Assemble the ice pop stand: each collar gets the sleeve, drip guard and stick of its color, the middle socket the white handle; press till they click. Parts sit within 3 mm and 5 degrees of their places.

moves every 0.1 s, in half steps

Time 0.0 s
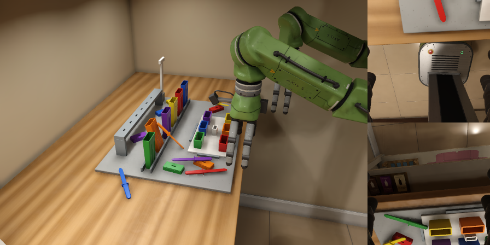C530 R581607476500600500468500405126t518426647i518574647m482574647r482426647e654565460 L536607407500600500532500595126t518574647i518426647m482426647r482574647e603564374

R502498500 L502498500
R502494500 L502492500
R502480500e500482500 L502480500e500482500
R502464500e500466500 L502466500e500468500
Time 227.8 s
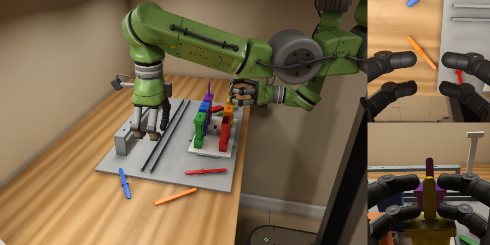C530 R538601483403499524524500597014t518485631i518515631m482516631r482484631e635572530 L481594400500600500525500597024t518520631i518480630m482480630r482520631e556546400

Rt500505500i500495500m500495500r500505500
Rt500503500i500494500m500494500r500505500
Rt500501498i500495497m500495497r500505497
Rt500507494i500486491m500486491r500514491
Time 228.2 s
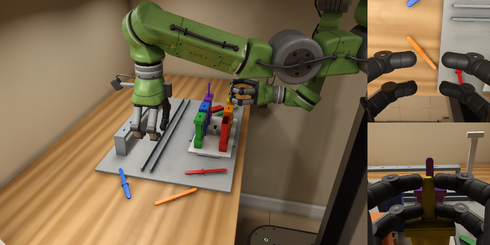C530 R538601483403499524524500597009t518487631i518512631m482513631r482487631e635572530 L481594400500600500525500597024t518520631i518480630m482480630r482520631e556546400

Rt500513490i500479484m500479484r500521484
Rt500514490i500479484m500478484r500522484
Rt500513492i500480487m500479486r500521486
hold
hold
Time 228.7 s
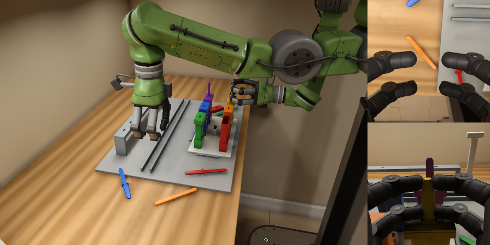C530 R538601483403499524524500597006t518488629i518510629m482511629r482488629e635572530 L481594400500600500525500597024t518520631i518480630m482480630r482520631e556546400

hold
R502502500
R502510500
R502518500
R502524502
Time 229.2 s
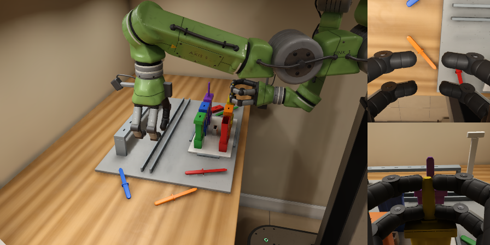C530 R538601483403499524524500597006t518488629i518511629m482512629r482489629e635573529 L481594401500600500525500597024t518520631i518480630m482480630r482520631e556546400

R502526502i500479486
R502526502
hold
R500510502
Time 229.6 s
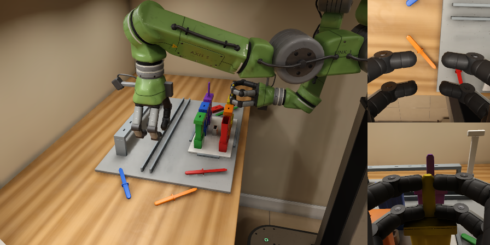C530 R538602483403499524524500597006t518489629i518511629m482512629r482489629e635573529 L481594401500600500525500597024t518520631i518480630m482480630r482520631e556546400

R500500502
R500498502
hold
hold
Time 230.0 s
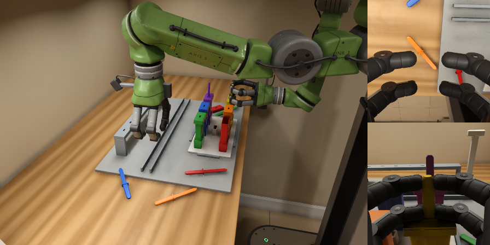C530 R538602483403500524524500597006t518489629i518511629m482512629r482488629e635573529 L480594400500600500525500597024t518520631i518480630m482480630r482520631e556547400

hold
Rt500510494i500483490m500483490r500516491
Rt500503498i500494497m500494497r500506497
Rt500499500i500499500m500500501r500501500
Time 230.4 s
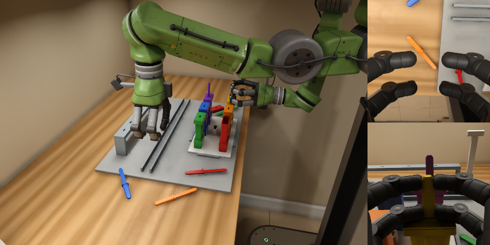C530 R538602483403499524524500597007t518488629i518511629m482512630r482488629e635573529 L481594400500600500525500597024t518520631i518480630m482480630r482520631e556546400

R502498500t500499500i500501500m500501500r500499500
Rt500499500i500501500m500501500
Rt500498499i500502499m500502499r500499499
Rt500494499i500506499m500505499r500495499
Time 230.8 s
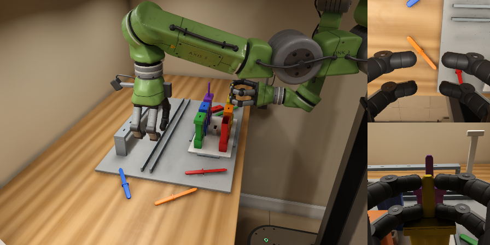C530 R538602483403499524524500597011t518486630i518513630m482514630r482486630e635573529 L481594400500600500525500597024t518520631i518480630m482480630r482520631e556546400

Rt500494500i500507500m500507500r500493500
Rt500496501m500505501r500494501
Rr500497501
R504500499i500501501
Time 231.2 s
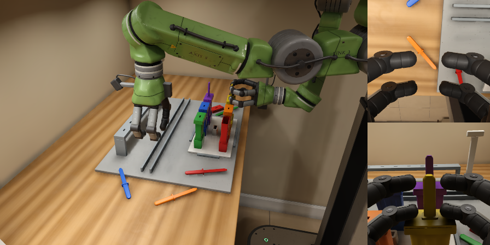C530 R538602483403499524524500597024t518480630i518520630m482520630r482480630e635573529 L481594400500600500525500597024t518520631i518480630m482480630r482520631e556546400

R518496496r500500501
R534492495498500500500
R544490505486500503500
R548494524471500506500
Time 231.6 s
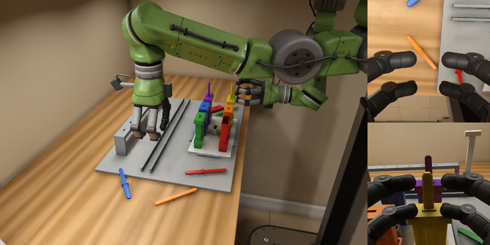C530 R544600483403500524524504597024t518480630i518520631m482520631r482480631e629571535 L481594400500600500525500597024t518520631i518480630m482480630r482520631e556546400

R537506549446500514500
R523520569424502518500
R513522569419508511500
R509520560421514496500
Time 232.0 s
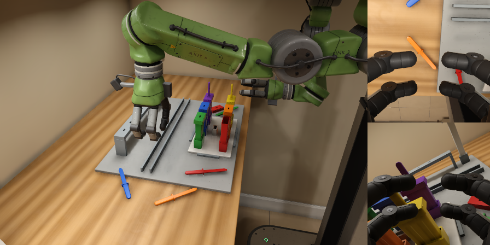C530 R549604496403503525523552582024t518480630i518520631m482520631r482480631e630565545 L481594401500600500525500597024t518520631i518480630m482480630r482520631e556546400

R506514546429522476500
R506510536438530460500
R504506530443536455500
R504506528445540454500
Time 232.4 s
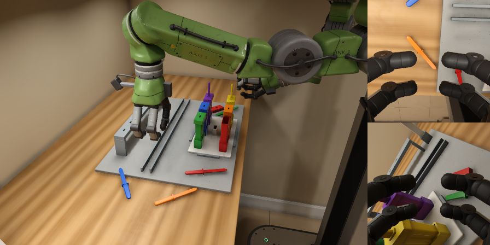C530 R550608505416540536553574542024t518480630i518520631m482520631r482480631e653560537 L481594401500600500525500597024t518520631i518480630m482480630r482520631e556546400

R500508529445546454500
R498510529447552454500
R496518529453558451500
R496528528458562450500
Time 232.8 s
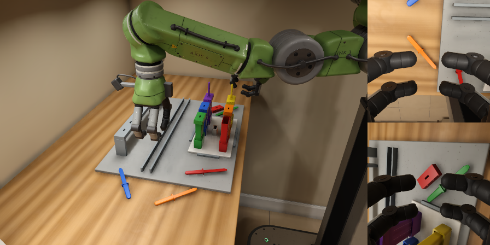C530 R551611512451578539582556488024t518480630i518520631m482520631r482480631e656567504 L481594400500600500525500597024t518520631i518480630m482480630r482520631e556546400

R497534525464566448500
R498540521470568447500
R497544513479568449500e346528486 Le500498500
R497544507488564452500
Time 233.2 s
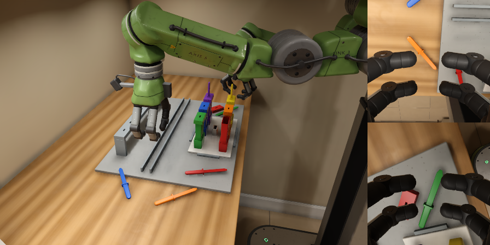C530 R551620516502595530577518439024t518480630i518520631m482520631r482480631e626574495 L480594400500600500525500597024t518520631i518480630m482480630r482520631e556546400

R498542500492552461500
R500540500496536472500
R502528500501518484500
R504512499501506494500e486492501
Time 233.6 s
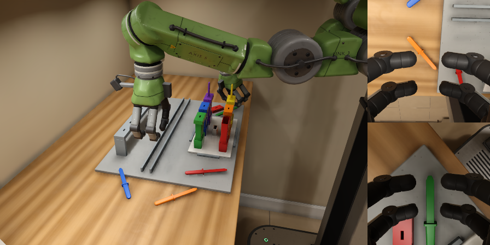C530 R551628516531593522559500419024t518480630i518520631m482520631r482480631e609573496 L480594400500600500525500597024t518520631i518480630m482480630r482520631e556546400

hold
hold
hold
hold
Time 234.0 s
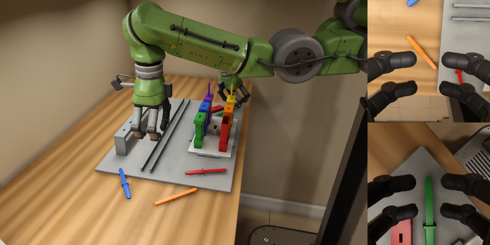C530 R551628516531592522558500419024t518480630i518520631m482520631r482480631e609572496 L481594400500600500525500597024t518520631i518480630m482480630r482520631e556546400

hold
R500500502
hold
R502500500
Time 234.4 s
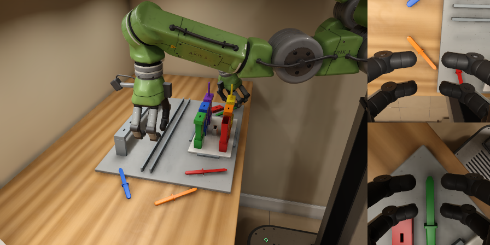C530 R551629516531592522558500419024t518480630i518520631m482520631r482480631e608572496 L481594400500600500525500597024t518520631i518480630m482480630r482520631e556546400

hold
hold
R504512501t500502501i500497500m500497500r500503500
R507524503502502500500t500504499i500494497m500494497r500506497
R509526504t500502500i500498500m500498500r500502500
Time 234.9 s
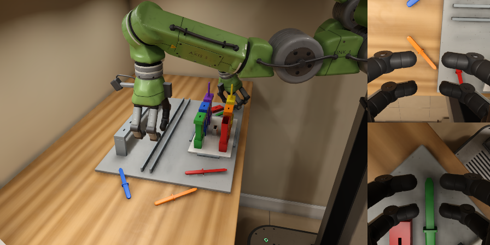C530 R551631517532592522558500418020t518482630i518518630m482518630r482482630e609574496 L481594400500600500525500597024t518520631i518480630m482480630r482520631e556546400

R507520503t500504498i500493497m500493497r500507497
R504510501t500508496i500487494m500487494r500513494
Rt500499501i500502501m500502501r500499501
R502500502i500506503m500506503
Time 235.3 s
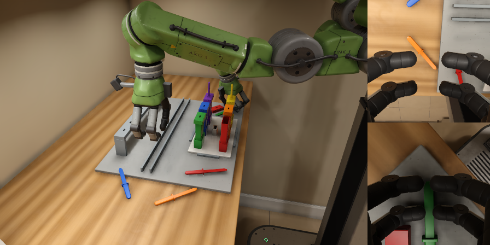C530 R552634517532592522558500418005t518488628i518509626m482511628r482488628e609575496 L481594400500600500525500597024t518520631i518480630m482480630r482520631e556546400

R502500502m500507503r500493503
Rt500502501i500498502m500499502r500501502
Rt500507500m500496500r500504500
Ri500495500m500495500r500505500
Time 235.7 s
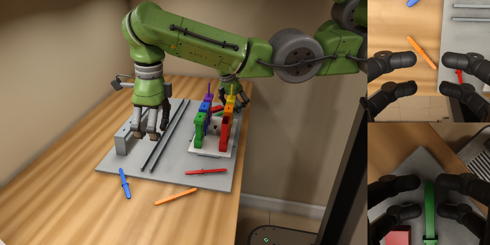C530 R552634517532592522558500418012t518486631i518514631m482515631r482485631e609575496 L481594400500600500525500597024t518520631i518480630m482480630r482520631e556546400

Rt500505500i500495500m500495500r500505500
Rt500503500i500495500m500495500r500505500
Rt500503500i500495500m500495500r500505500
Rt500503500i500495500m500501500r500499500
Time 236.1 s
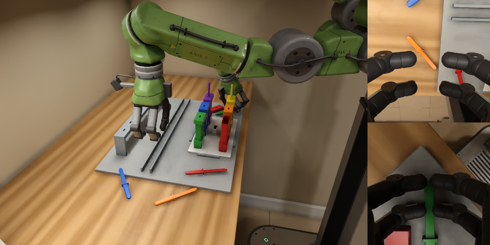C530 R552634517532592522558500418001t518492631i518508631m482511631r482489632e609575496 L481594400500600500525500597024t518520631i518480630m482480630r482520631e556546400

Rt500504500i500496500r500499499
R502496500t500500499i500498499m500497498r500503498
R502470500t500501498i500497497m500494497r500506497
R498440500i500496497m500494498r500506498
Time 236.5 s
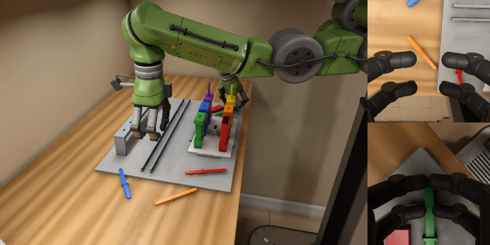C530 R552632517532592522558500418000t518493630i518506631m482511631r482489631e609574496 L481594400500600500525500597024t518520631i518480630m482480630r482520631e556546400

R477420507i500497498
R457422517
R456464550
R469512584498500500500
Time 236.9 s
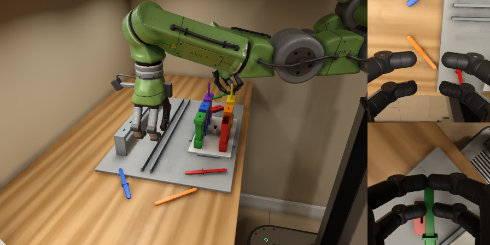C530 R545618522531592522558500418000t518493630i518506630m482511632r482489632e601566497 L481594400500600500525500597024t518520631i518480630m482480630r482520631e556546400

R495538601
R519544608
R531546604
R529542598502498502500
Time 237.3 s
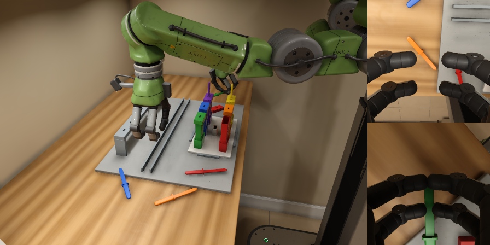C530 R546627545532592521557499418000t518493630i518506630m482511632r482489632e598572502 L480594401500600500525500597024t518520631i518480630m482480630r482520631e556546400

R524536583
R518530566
R512526538
R505524513
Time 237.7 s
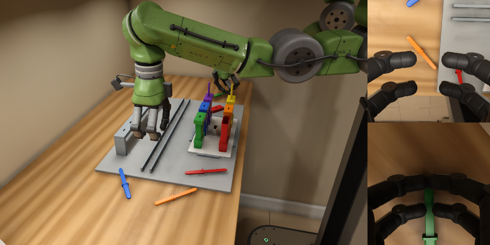C530 R550634559532592521558499418000t518493630i518506630m482511632r482489632e597574506 L481594401500600500525500597024t518520631i518480630m482480630r482520631e556546400

R502516500
R502508498
R503504497
hold
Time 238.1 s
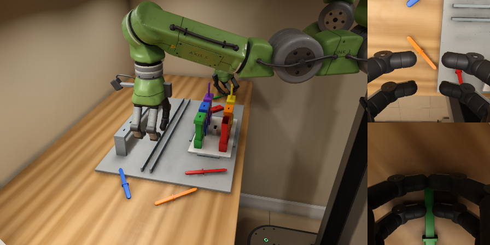C530 R550637559531592522558500419000t518493630i518506630m482511632r482489632e597575506 L481594400500600500525500597024t518520631i518480630m482480630r482520631e557546400

hold
hold
R502500500t500498500i500501500m500497498r500503498
Rt500493501i500508501m500503499r500497499
Rt500490501i500512500m500507499r500493499
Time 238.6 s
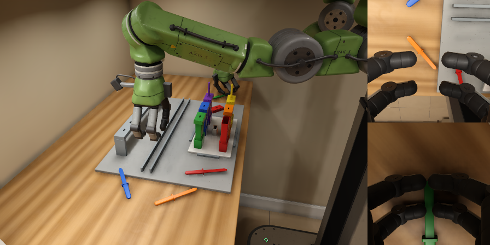C530 R550637559531592522558500419005t518488631i518509631m482512631r482489631e597575506 L481594400500600500525500597024t518520631i518480630m482480630r482520631e556546400

Rt500491500i500511500m500508499r500492499
Rr500494500
hold
Rm500501500
R500496500500502502500
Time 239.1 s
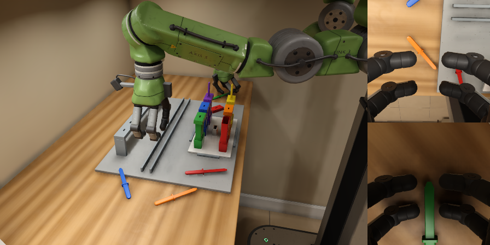C530 R550637559531592522558500419021t518481630i518518630m482519630r482482630e597575506 L481594400500600500525500597024t518520631i518480630m482480630r482520631e556546400

R497484497503512505500
R492474491506528509500
R487476488512550516500
R485484489517572523500
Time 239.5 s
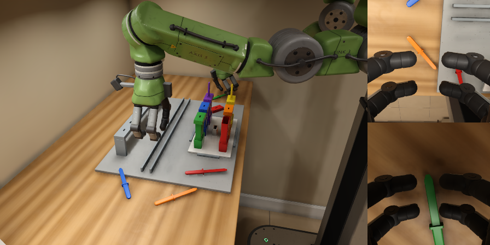C530 R548633558529594520539508408021t518481630i518518630m482519630r482482630e597575506 L481594400500600500525500597024t518520631i518480630m482480630r482520631e556546400

R487492488518580525500
R488494490515582523500
R490494490515584523500
R490494490515584521500
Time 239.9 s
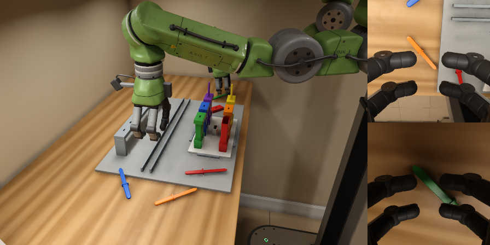C530 R545631555523596517476522405021t518481630i518518630m482519630r482482630e597577506 L481594400500600500525500597024t518520631i518480630m482480630r482520631e556546400

R490496490513584522500
R488496492511584522500
R488496492510586520500
R490498490510586518500
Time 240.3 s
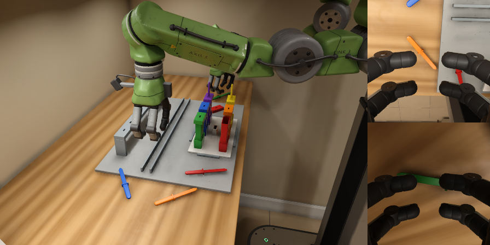C530 R542631553517598512422521441021t518481630i518518630m482519630r482482630e597579506 L481594400500600500525500597024t518520631i518480630m482480630r482520631e556546400

R490498490508586517500
R490498490506586517500
R490498490506586517500
R490498490505586515500
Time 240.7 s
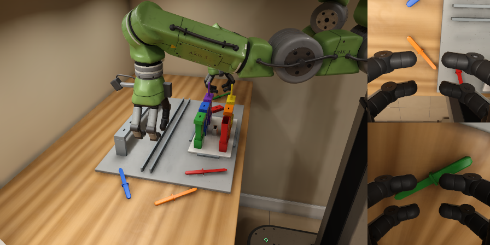C530 R539631551511599509401511502021t518481630i518518630m482519630r482482630e597580506 L481594400500600500525500597024t518520631i518480630m482480630r482520631e556546400

R488498490503586514500
R488500490501586514500
R487500488499582513500
R487502488498572511500
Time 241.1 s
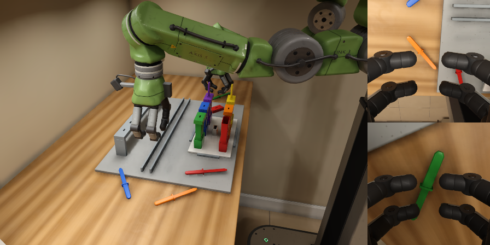C530 R536631549506600504421502562021t518481630i518518630m482519630r482482630e597581506 L481594400500600500525500597024t518520631i518480630m482480630r482520631e556546400

R485506489499552506500
R490512490499534504500
R494508493500518502500
R500502498
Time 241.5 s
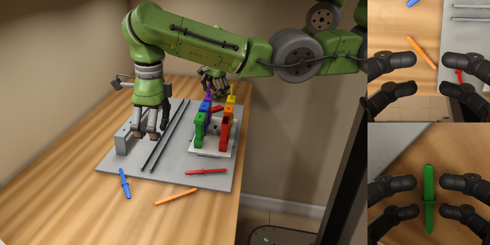C530 R533633547503600502442500581021t518481630i518518630m482519630r482482630e597582506 L481594400500600500525500597024t518520631i518480630m482480630r482520631e556546400

hold
hold
hold
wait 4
R502512500498500502500
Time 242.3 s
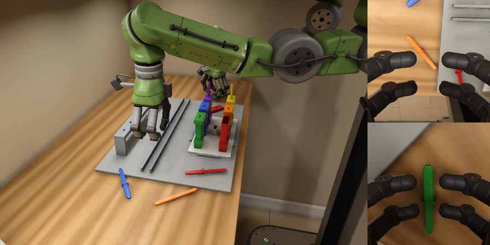C530 R533633547503600502442500581021t518481630i518518630m482519630r482482630e597582506 L481594400500600500525500597024t518520631i518480630m482480630r482520631e556546400

R502526500498502502500
R502528500
R502520500
R502512500
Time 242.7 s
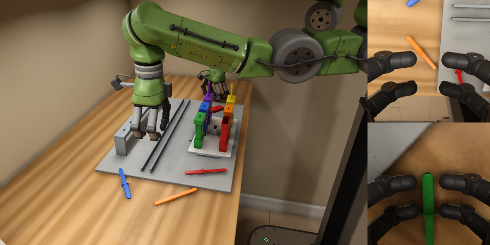C530 R533639547503600502443500582021t518481630i518518630m482519630r482482630e597582506 L481594400500600500525500597024t518520631i518480630m482480630r482520631e556546400

R504506499
hold
hold
hold
Rt500505500i500495500m500495500r500505500
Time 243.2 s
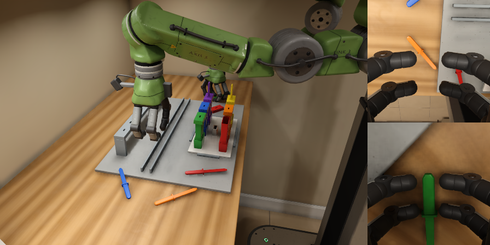C530 R533639547502600502443500582021t518481630i518518630m482519630r482482630e598582506 L481594400500600500525500597024t518520631i518480630m482480630r482520631e556546400

hold
Rt500505500i500495500r500505500
Rt500503500i500495500m500495500r500505500
Rt500503500i500495500m500495500r500505500
Rt500498500i500499500m500499500r500501500
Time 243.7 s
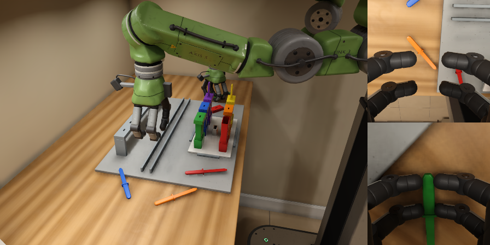C530 R533639547502600502443500582009t518487631i518512631m482513631r482487631e598582506 L481594400500600500525500597024t518520631i518480630m482480630r482520631e556546400

Rt500500499i500497498m500497498r500504498
Rt500503497i500493495m500493495r500508495
Rt500506496i500490494m500490494r500511493
Rt500505497i500492495r500510494
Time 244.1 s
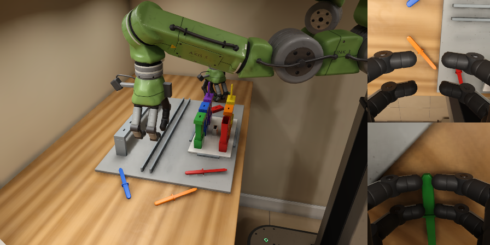C530 R533639547503600502443500582008t518487629i518511630m482513630r482488630e598582506 L481594400500600500525500597024t518520631i518480630m482480630r482520631e556546400

R500484498500492502500
R497456495501480506500
R494432489504458511500
R488416484508432517500
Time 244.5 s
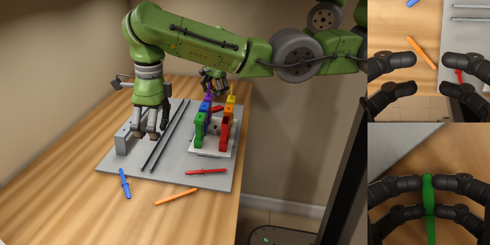C530 R532631546497600503430496571008t518487629i518511630m482513630r482488630e599582505 L480594401500600500525500597024t518520631i518480630m482480630r482520631e556546400

R483414479512418518500
R478418476516414519500
R478424476520414518500
R478428476524414517500
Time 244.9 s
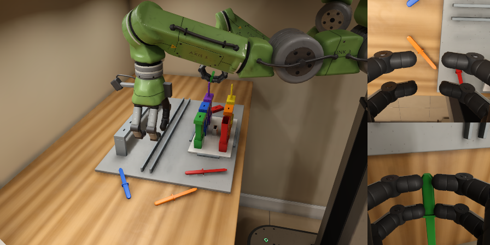C530 R527613541479598508403478515008t518487629i518511630m482513630r482488630e603581502 L481594400500600500525500597024t518520631i518480630m482480630r482520631e556546400

R481432478528416516500
R483434479530418516500
R483436479534420513500
R483438479539420512500
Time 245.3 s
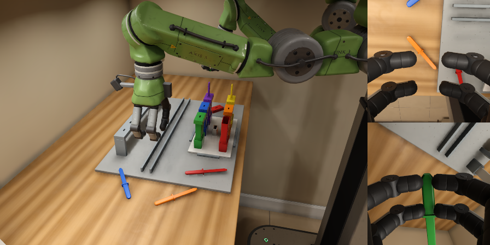C530 R522598536462592512418472451008t518487629i518511630m482513630r482488630e605580500 L481594400500600500525500597024t518520631i518480630m482480630r482520631e556546400

R483440479544422513500
R485442477546424513500
R485446470550426512500
R487454460554428511500
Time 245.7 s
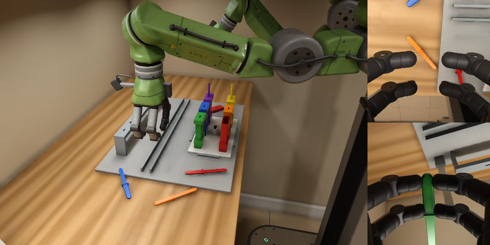C530 R518586531446583516462493408008t518487629i518511630m482513630r482488630e609580498 L481594400500600500525500597024t518520631i518480630m482480630r482520631e556546400

R489466449555432511500
R494480442559434510500
R497490437563436509500
R499498437565440508500
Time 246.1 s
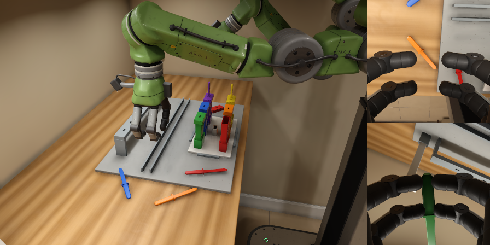C530 R515580519432570520510536407008t518487629i518511630m482513630r482488630e620581494 L481594400500600500525500597024t518520631i518480630m482480630r482520631e556546400

R499500437567442508500
R498502435569444508500
R498502435571448507500
R498502435575452506500
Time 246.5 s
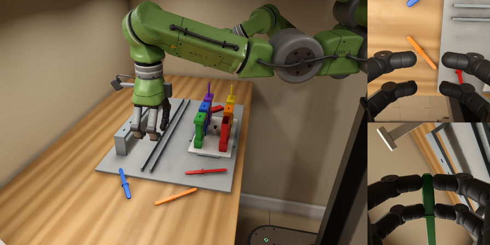C530 R514580505420556522539577449008t518487629i518511630m482513630r482488630e633580497 L481594400500600500525500597024t518520631i518480630m482480630r482520631e556546400

R500502433577456506500
R500502433577460506500
R497502431579462506500
R497502429583466505500
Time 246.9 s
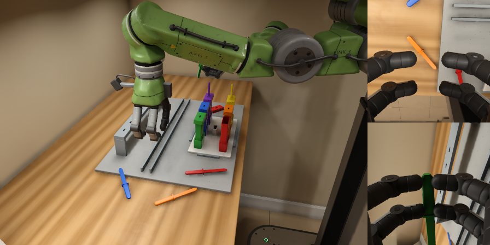C530 R513580490411539524543589515008t518487629i518511630m482513630r482488630e636580505 L481594400500600500525500597024t518520631i518480630m482480630r482520631e556546400

R497502427585470504500
R496500425585474504500
R497502421585480504500
R497502419587484504500
